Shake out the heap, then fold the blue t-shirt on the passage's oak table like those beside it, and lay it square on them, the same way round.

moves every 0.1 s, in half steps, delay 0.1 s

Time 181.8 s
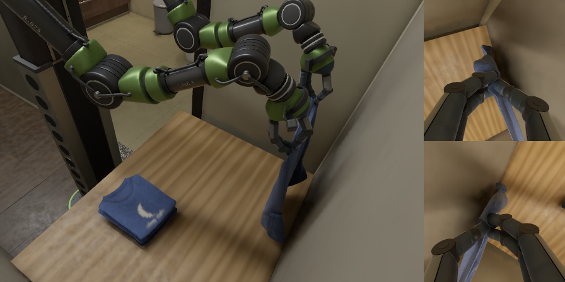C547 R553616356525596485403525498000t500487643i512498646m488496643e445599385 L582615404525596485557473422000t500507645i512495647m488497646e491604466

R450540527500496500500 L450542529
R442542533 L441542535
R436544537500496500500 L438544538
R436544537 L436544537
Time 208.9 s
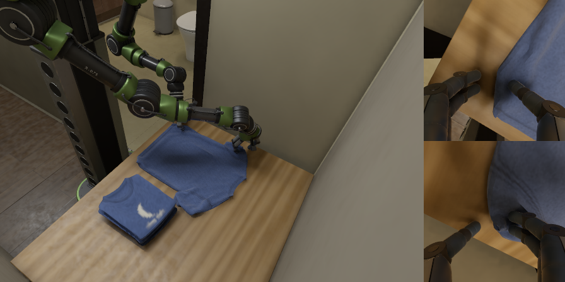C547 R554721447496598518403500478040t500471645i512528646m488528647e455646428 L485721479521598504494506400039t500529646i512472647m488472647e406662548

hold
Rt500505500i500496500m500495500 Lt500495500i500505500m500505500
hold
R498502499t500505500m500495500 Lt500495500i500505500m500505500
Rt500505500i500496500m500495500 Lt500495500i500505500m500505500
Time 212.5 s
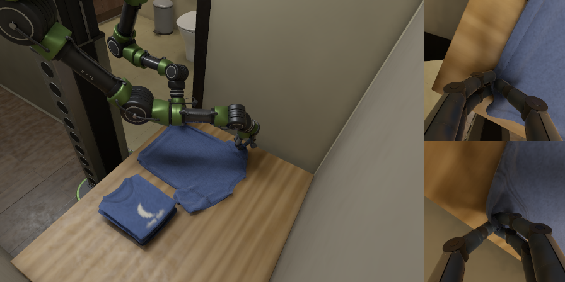C547 R552714445502598519405508469000t500496645i512510645m488506648e448653426 L484717478518598504486507401000t500507646i512493648m488494648e408664546

R483468475502482488500 L489484488508512503500
R482468473501478485500 L488484485513514500500
R478470467501476485500 L488482481515516499500
R473470461503474486500 L485482476518516498500
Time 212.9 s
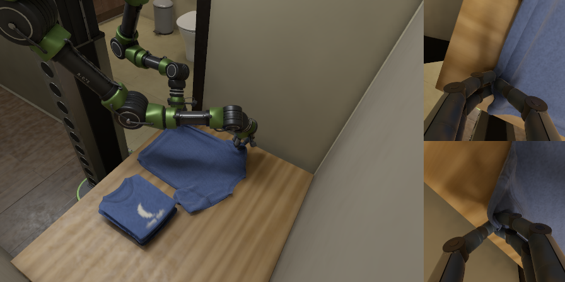C547 R550709442508598520410515460000t500496645i512510645m488506648e443656423 L483715477517598507479510403000t500507646i512493648m488494648e411665546

R471474456503474486500 L484484473518516496500
R470476453503474486500 L482486473520516496500
R469480455503474486500 L481490474520518498500
R471484456503474484500 L481492474520518498500
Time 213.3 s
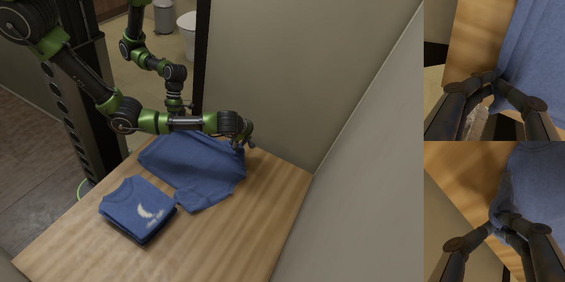C547 R546705435512597522418523447000t500496645i512510645m488506648e438660420 L481712473520597515471520407000t500507646i512493648m488494648e420668546

R473492457503474486500 L483496475517516500500
R474498459505476487500 L484500478517514500500
R476504460505476487500 L484502478516514501500
R473508461505476487500 L486504480517514500500
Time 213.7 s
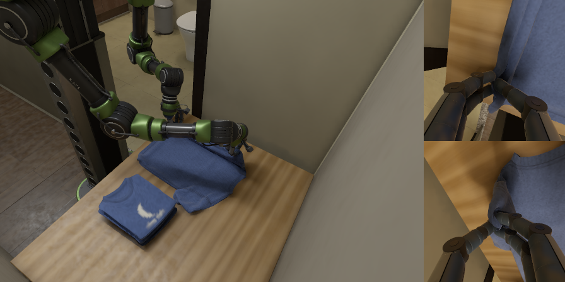C547 R541703427517595527430531436000t500496645i512510645m488506648e434662415 L478711469522594524462531413000t500507646i512493648m488494648e430671542

R475512462505476487500 L486506480516514501500
R476512464504478489500 L487506483515512501500
R483508475503484492500 L490504486510508501500
L493502491506504500500
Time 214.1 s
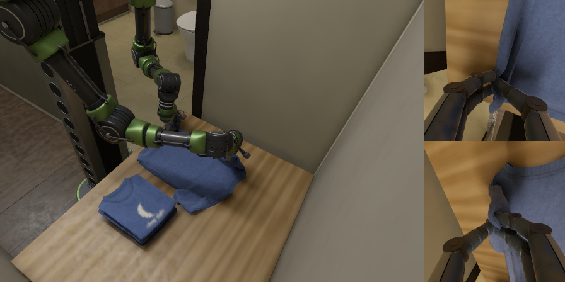C547 R538705422520593531440536429000t500496645i512510645m488506648e432663412 L477712466524592530456538419000t500507646i512493648m488494648e433672539

L496500499
hold
hold
hold
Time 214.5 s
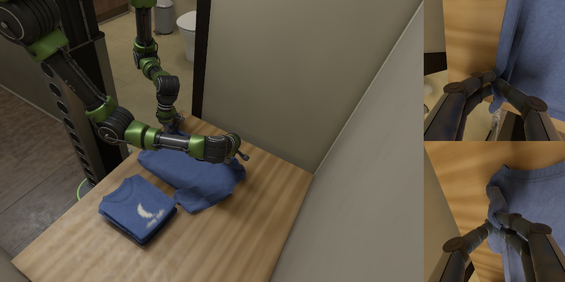C547 R537705420520593532443538427000t500496645i512510645m488506648e432663412 L476712465524591532454540421000t500507646i512493648m488494648e435673537

R495504490502496494500 L493502495504502499500
R489508482503490491500 L491504490511506499500
R484512473506486489500 L488506485515508501500
R483512471506484489500 L486506485515508501500
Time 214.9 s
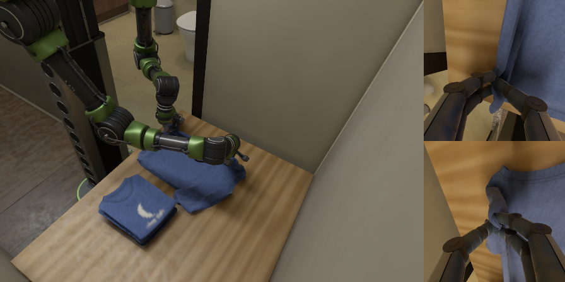C547 R537706419521592533446539426000t500496645i512510645m488506648e432663411 L476713464525591534454542422000t500507646i512493648m488494648e436673536

R483514469506484487500 L486506485515508501500
R483512469505484487500 L488506485515508499500
R483512471505486487500 L488506485515508499500
R483512471505484487500 L488506485517508500500
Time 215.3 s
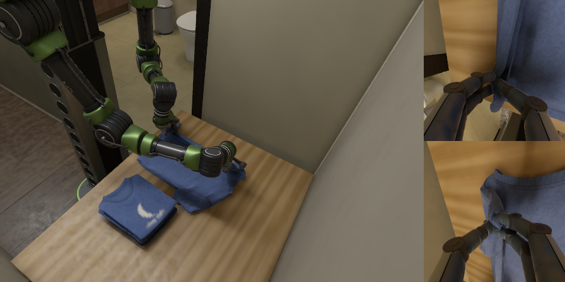C547 R534708414524589538455545423000t500496645i512510645m488506648e431663408 L474714462527588540450548428000t500507646i512493648m488494648e439674532

R483512471506484487500 L486506487516508501500
R485510471506486489500 L487506487515508501500
R488508479505490493500 L491504490510506501500
hold
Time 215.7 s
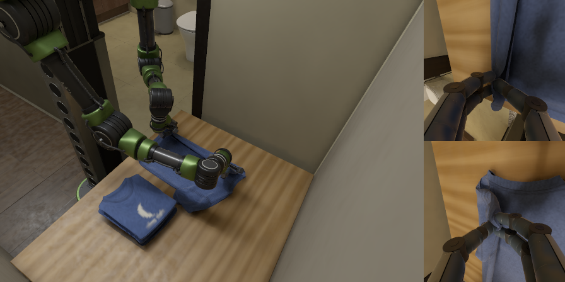C547 R532710410527586543465551421000t500496645i512510645m488506648e431662405 L472715460529584547447554435000t500507646i512493648m488494648e441675526

R497500497 Lt500486494i500512495m500511495
Lt500484492i500514494m500513494
Lt500482491i500515493m500514493
Lt500481490i500517492m500516492
Lt500479488i500518491m500517491
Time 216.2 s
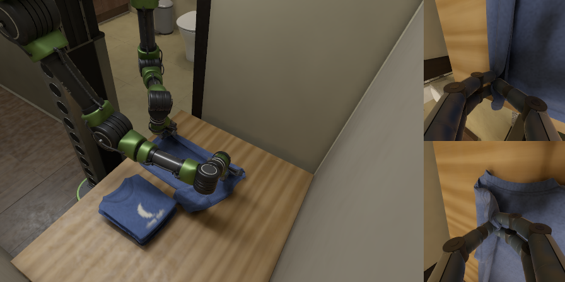C547 R531711408527585545468552421000t500496645i512510645m488506648e431662404 L472715459529583548446556437000t500507646i512493648m488494648e442675525

R499504502 L501502504t500478488m500518491
R499510502 L502504507
R499514504 L503506510
R499514504499500497500 L505506510
R497516501 L505506510
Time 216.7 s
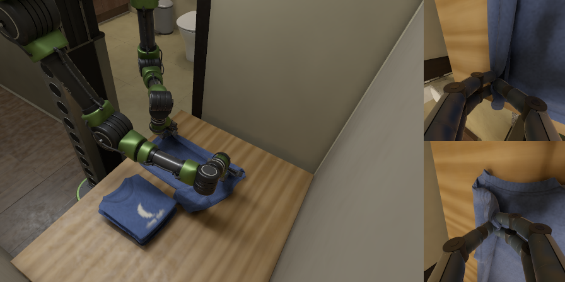C547 R531713409527585545468552421000t500496645i512510645m488506648e432662404 L473716460529583548446556437000t500506646i512493648m488494647e441675526

R497516501 L505506510
R497516501 L503506510
R499514502 L503506510
hold
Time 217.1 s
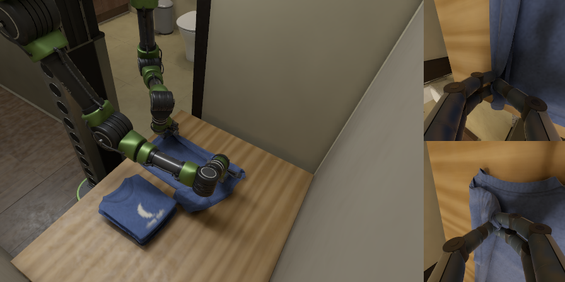C547 R531715409528585545468552421000t500496645i512510645m488506648e432662404 L473717461529583548446556437000t500506646i512493648m488494647e441675526

hold
L499500502
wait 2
Rt500518490m500482491 L499498502t500479489m500517492
R497496501t500508494i500496497m500491494 L499496502t500489493i500509495m500508495
R497494501t500491499i500507500m500507498 Lt500507498i500493498m500493498
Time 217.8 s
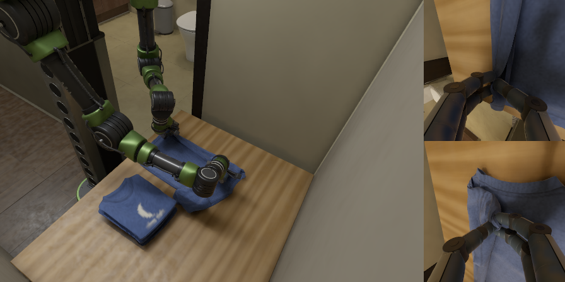C547 R531716409528585545468552421000t500496645i512510645m488506648e432661404 L474717462529583548446556437000t500506646i512493648m488494648e441675527

R497494501t500480501i500514502m500517499 L497494501t500517499i500484499m500483499
R497494501t500479501i500514502m500519500 L497494501t500519501i500482500m500482500
R497494501i500509501
Rt500495500m500506500 L498494499t500505500i500495500m500495500
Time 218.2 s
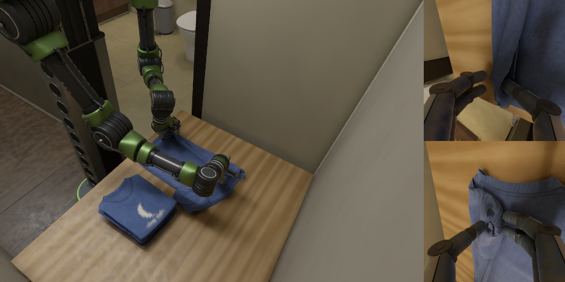C547 R531716409528585545468552421030t500475645i512523647m488523647e431662404 L474717462529583548446556437030t500524645i512477647m488477646e441675527

R499494502i500501500m500501500 Lt500501500
Rt500501500
hold
L499498502
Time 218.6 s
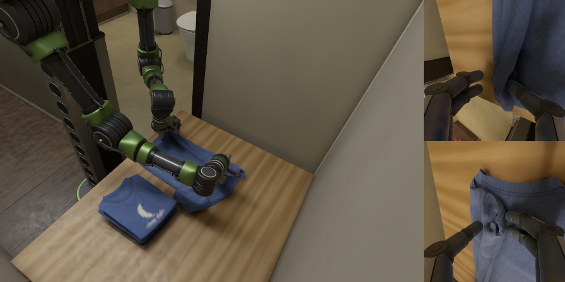C547 R531715409528585545468552421032t500475645i512524647m488524646e431662404 L474716462529583548446556437032t500525645i512476647m488476646e441675527

hold
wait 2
R489480490496502505500 L492482493494496500500
R480460478492506510500 L485464482485490501500
R474444472489510513500 L481450476478486503500
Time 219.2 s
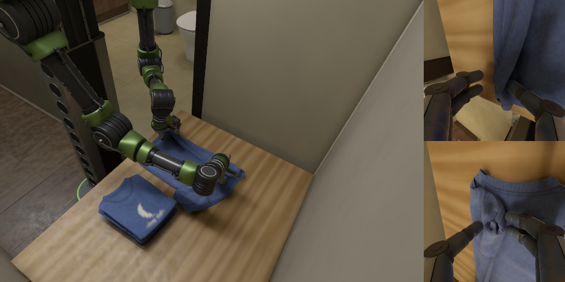C547 R530713408526586543466550420032t500475645i512524647m488524646e430662404 L473714461528584546447554435032t500525645i512476647m488476646e441675527

R472438471487510514500 L479446474475486504500
R473438469487510514500 L479444474477486507500
R473442469488510515500 L479448476477486505500
R480458478 L485462482483490505500
